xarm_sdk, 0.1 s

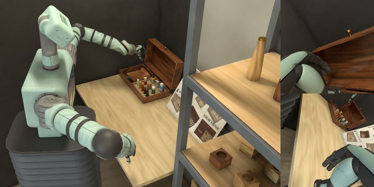R 334 -158 142, 6 -2 -100, 29 96 0, 30, tips 13 18 104, 18 60 106, 3 61 105. L 446 639 209, 42 16 -89, -38 -86 -33, 36, tips 13 -17 104, 18 -64 105, 3 -66 105. Base. Camera 313 -1149 1218, 5 81 -59, 100 -6 0
right.set_servo_cartesian([334.2, -157.7, 142.4, -179.9, 3.9, 163.2])
right.set_gripper_position(319)
right.move_thumb(12.7, 17.9, 104.4)
right.move_index(17.5, 60.3, 105.6)
right.move_middle(3.3, 61.2, 105.1)
left.set_servo_cartesian([446.2, 638.5, 208.7, -159.6, -17.5, -30.0])
left.set_gripper_position(377)
left.move_thumb(13.1, -16.6, 104.1)
left.move_index(17.6, -64.3, 104.9)
left.move_middle(3.5, -65.7, 105.0)
base.move(0.0, 0.0, 0.0)

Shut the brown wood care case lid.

right.set_servo_cartesian([334.3, -157.8, 142.1, -180.0, 3.8, 163.2])
right.set_gripper_position(317)
right.move_thumb(12.6, 18.0, 104.4)
right.move_middle(3.2, 61.1, 105.0)
left.set_servo_cartesian([458.0, 638.3, 226.0, -158.0, -23.2, -24.7])
left.set_gripper_position(295)
left.move_thumb(13.1, -19.3, 103.8)
left.move_index(17.7, -61.6, 105.0)
left.move_middle(3.5, -63.9, 105.0)
